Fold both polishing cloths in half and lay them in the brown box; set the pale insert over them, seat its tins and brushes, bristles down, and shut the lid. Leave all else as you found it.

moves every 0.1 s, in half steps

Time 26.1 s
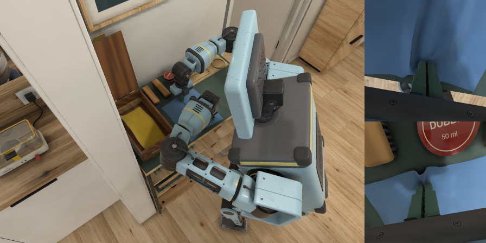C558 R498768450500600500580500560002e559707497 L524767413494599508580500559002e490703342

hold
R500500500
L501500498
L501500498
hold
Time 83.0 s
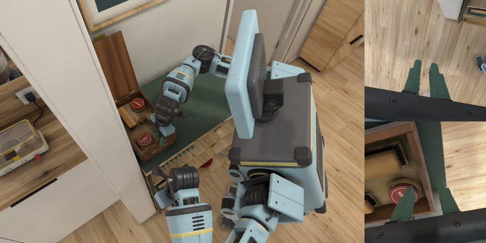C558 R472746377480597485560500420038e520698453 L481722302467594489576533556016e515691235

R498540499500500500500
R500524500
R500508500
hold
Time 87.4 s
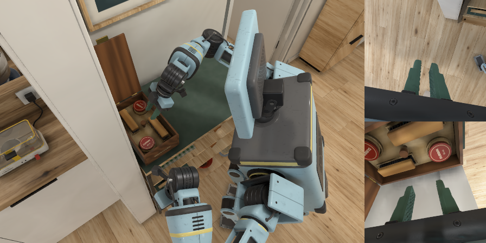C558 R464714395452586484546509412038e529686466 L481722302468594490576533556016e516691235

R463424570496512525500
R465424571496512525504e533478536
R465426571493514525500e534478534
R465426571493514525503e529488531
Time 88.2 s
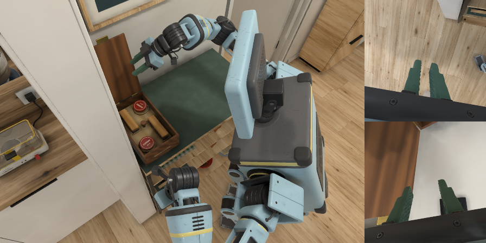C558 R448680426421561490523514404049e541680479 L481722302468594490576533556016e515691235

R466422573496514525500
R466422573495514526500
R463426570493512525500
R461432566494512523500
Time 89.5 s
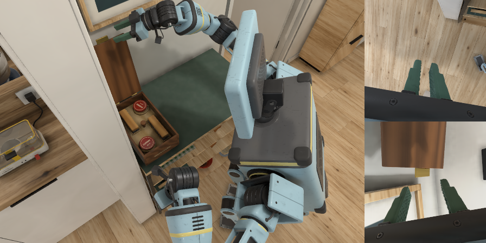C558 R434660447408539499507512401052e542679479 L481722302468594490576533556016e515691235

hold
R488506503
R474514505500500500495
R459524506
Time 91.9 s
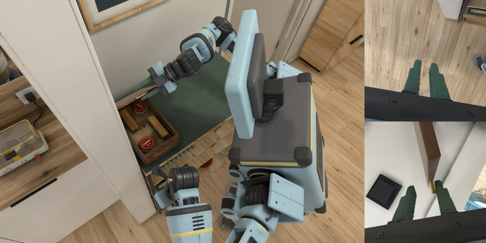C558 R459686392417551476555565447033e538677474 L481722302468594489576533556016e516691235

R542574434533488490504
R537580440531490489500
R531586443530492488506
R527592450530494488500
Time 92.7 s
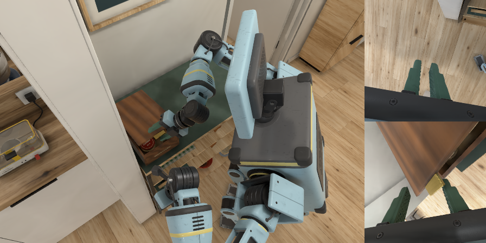C558 R470722372427568496568571483055e524676450 L481722302467594489576533556016e515691235

R508576483521502499500
R506562489519502502500
R503552492515500504500
R502538494509500505500
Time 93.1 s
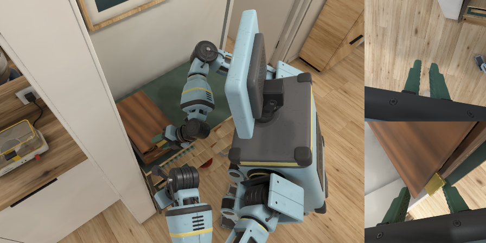C558 R472738369426567507567574493055e520680440 L481722302468594489576533556016e515691235

R501524498506500505503
R501518498506500505500
R501516498505500504500
R500514500504500501500
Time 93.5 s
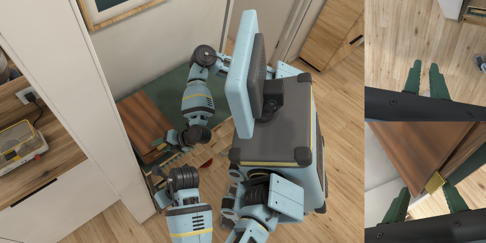C558 R472741368424565510564576496055e519682436 L481722302467594489576533556016e515691235

R500510500504500501500
R500508500
R500506500502500501500
R502506501502500501500
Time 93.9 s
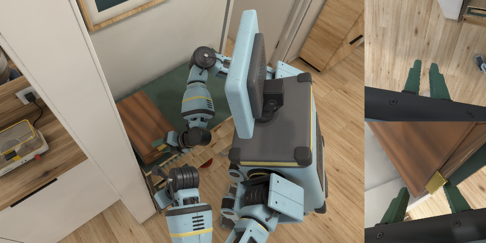C558 R472743368424564512564577497058e518683435 L481722302468594489576533556016e515691235

R502506501502500501500
R500506500502500501500
R500506500502500501500
R500508500503500502500
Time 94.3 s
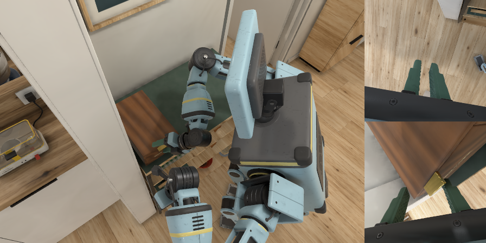C558 R472745368423562512563578498058e518684434 L481722302468594489576533556016e515691235

R500508500
R500506500502500501500
R500504500
hold
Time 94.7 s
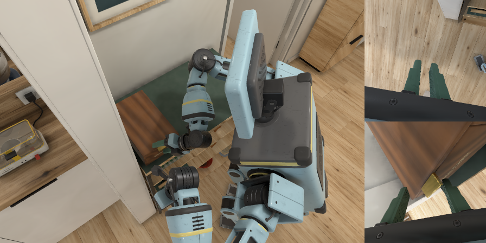C558 R472746368422562513562578499058e518684433 L481722302468594489576533556016e516691235

R500502500
hold
hold
R512490497e504486495
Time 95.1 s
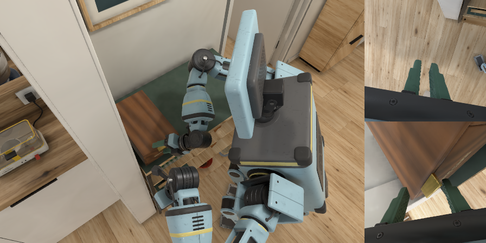C558 R473746368422562513562578499058e518685433 L481722302468594489576533556016e516691235

R524480496502500501503
R535468494
R541460494500500500515
R541448494
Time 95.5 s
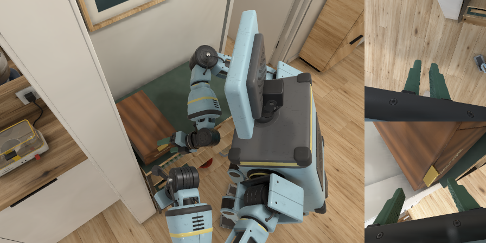C558 R479740367422561513562579500074e519679432 L481722302467594490576533556016e515691235

R536438493500500500506
R528446494
R520464498
R508482499
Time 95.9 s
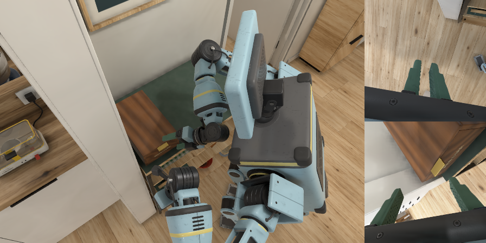C558 R486728366422561513562579500080e522673433 L481722302468594490576533556016e515691235

hold
R500500500
R500500500
hold
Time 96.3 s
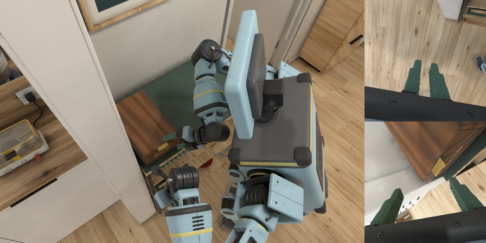C558 R486728366422561513562579500080e522673433 L481722302468594489576533556016e515691235

hold
hold
hold
hold
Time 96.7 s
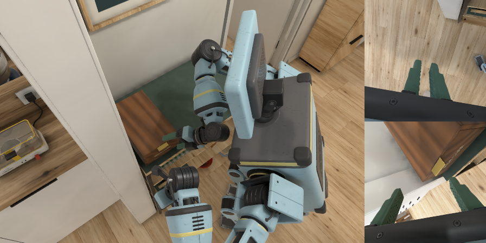C558 R486728366422561513562579500080e522673433 L481722302468594490576533556016e515691235

done
